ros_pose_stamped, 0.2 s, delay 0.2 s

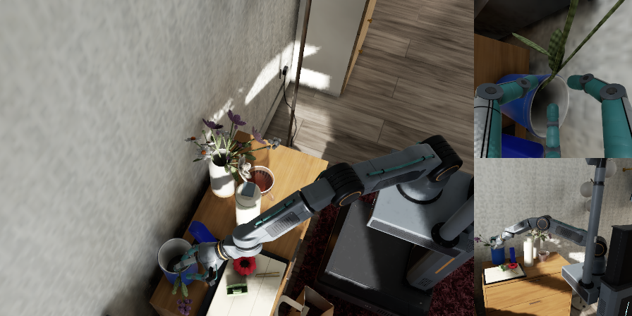R 684 605 199, 68 45 -59, 74 -40 54, 45, tips 0 -31 146, 26 15 146, -27 15 147. Camera 336 931 1611, 22 -46 -86, -92 -40 -2
pose: {position: {x: 0.6841, y: 0.6053, z: 0.1994}, orientation: {x: 0.703, y: 0.546, z: 0.454, w: 0.035}}
gripper: {position: 0.0452}
thumb: {thumb_x: 0.0000, thumb_y: -0.0309, thumb_z: 0.1464}
index: {index_x: 0.0263, index_y: 0.0150, index_z: 0.1464}
middle: {middle_x: -0.0266, middle_y: 0.0151, middle_z: 0.1469}

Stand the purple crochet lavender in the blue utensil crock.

pose: {position: {x: 0.6333, y: 0.5717, z: 0.2667}, orientation: {x: 0.704, y: 0.546, z: 0.453, w: 0.035}}
gripper: {position: 0.0450}
thumb: {thumb_x: 0.0000, thumb_y: -0.0312, thumb_z: 0.1466}
index: {index_x: 0.0264, index_y: 0.0149, index_z: 0.1464}
middle: {middle_x: -0.0270, middle_y: 0.0153, middle_z: 0.1466}
